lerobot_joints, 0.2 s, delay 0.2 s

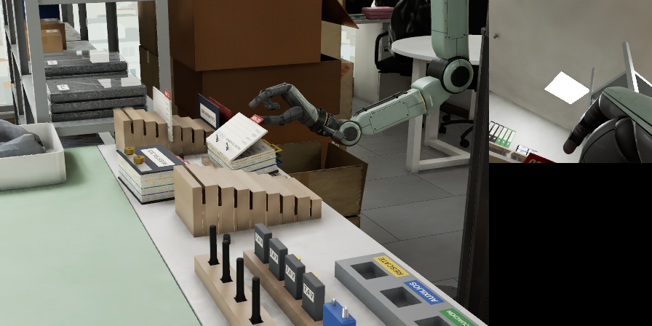R joints -26 -14 85 11 45 3, 533 212 159, 88 44 -18, 26 -13 96, 10, tips 19 33 150, 21 72 150, 8 52 85, -13 49 78. Torso joints 710. Base. Camera 286 1945 583, 15 -94 -31, -99 -16 -1
{"j1.pos": -26.0, "j2.pos": -13.7, "j3.pos": 85.5, "j4.pos": 11.0, "j5.pos": 44.6, "j6.pos": 2.9, "grip.pos": 9, "thumb_x.pos": 19.4, "thumb_y.pos": 32.7, "thumb_z.pos": 149.6, "index_x.pos": 21.1, "index_y.pos": 72.3, "index_z.pos": 150.3, "middle_x.pos": 8.1, "middle_y.pos": 52.2, "middle_z.pos": 85.0, "ring_x.pos": -13.3, "ring_y.pos": 48.8, "ring_z.pos": 78.2, "t1.pos": 709.5, "forward.pos": 0.0, "left.pos": 0.0, "turn_left.pos": 0.0}

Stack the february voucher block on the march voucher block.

{"j1.pos": -18.3, "j2.pos": -10.9, "j3.pos": 100.0, "j4.pos": 11.2, "j5.pos": 13.7, "j6.pos": 0.2, "grip.pos": 2, "thumb_x.pos": 20.1, "thumb_y.pos": 41.0, "thumb_z.pos": 148.4, "index_x.pos": 21.0, "index_y.pos": 72.5, "index_z.pos": 149.8, "middle_x.pos": 8.1, "middle_y.pos": 52.4, "middle_z.pos": 88.9, "ring_x.pos": -13.3, "ring_y.pos": 48.6, "ring_z.pos": 79.8, "t1.pos": 709.7, "forward.pos": 0.1, "left.pos": 0.0, "turn_left.pos": 0.0}
